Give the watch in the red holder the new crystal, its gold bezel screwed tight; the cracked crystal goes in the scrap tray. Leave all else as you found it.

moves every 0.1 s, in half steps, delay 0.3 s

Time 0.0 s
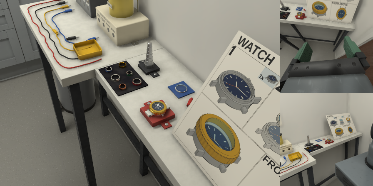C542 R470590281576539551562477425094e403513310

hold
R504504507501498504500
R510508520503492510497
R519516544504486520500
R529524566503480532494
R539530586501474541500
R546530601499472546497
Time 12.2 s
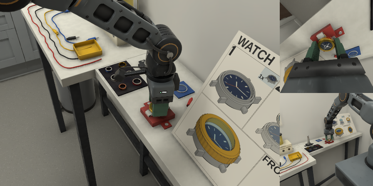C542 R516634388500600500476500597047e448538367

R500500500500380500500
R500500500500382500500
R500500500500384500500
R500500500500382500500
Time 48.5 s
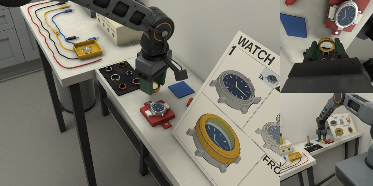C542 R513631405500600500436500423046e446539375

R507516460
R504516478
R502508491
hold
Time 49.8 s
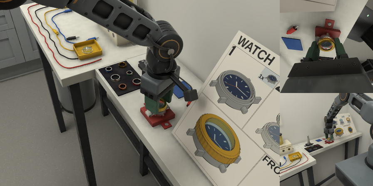C542 R516632388500600500436500423046e447537366

hold
hold
R500502500500528500500
R500502500500558500500
R500502500500586500500
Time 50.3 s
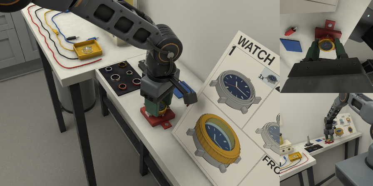C542 R516634388500600500436500423046e448538366

R500502500500606500500
R500502500500618500500
R500502500500620500500
R502502499500620500500
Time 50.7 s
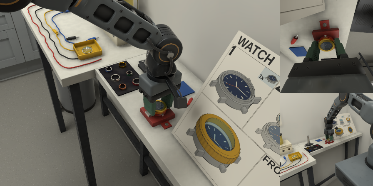C542 R516634388500600500412500453046e448538366

R502502501500620500500
R502502501500620500500
R502502501500618500500
R504502499500618500500
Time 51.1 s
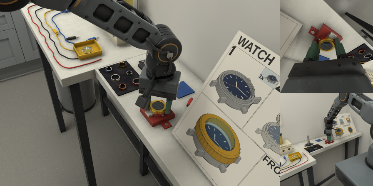C542 R516634388500600500407500537046e448538366

R504502499500618500500
R504502499500620500500
R504502499499620498500
R504502499499620498500
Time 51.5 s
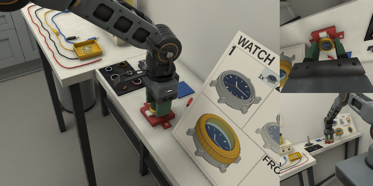C542 R516634388500600500480500598046e448538367

R504502499500620500500
R502502499500620500500
R501502498500618500500
R501502498500618500500
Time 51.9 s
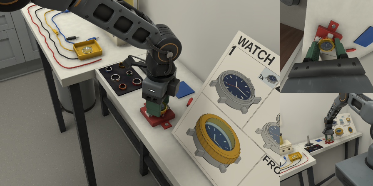C542 R516634388500600500555500584046e448538367

R501502498500614500500
R501502498500596500500
R501502498498572501510
R499502498498542501509
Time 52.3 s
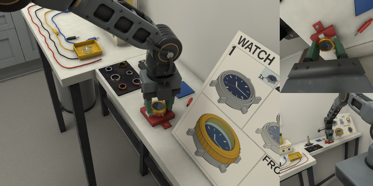C542 R516634388500600500599500510046e448538367

hold
hold
hold
hold
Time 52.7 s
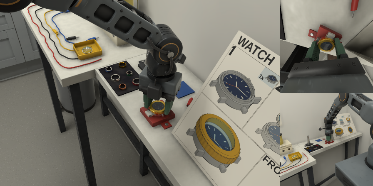C542 R516634388500600500590500457050e448538367

R500498500500474500500
R500498500500442500500
R500500500500414500500
R500500500500394500500
R500500500500384500500
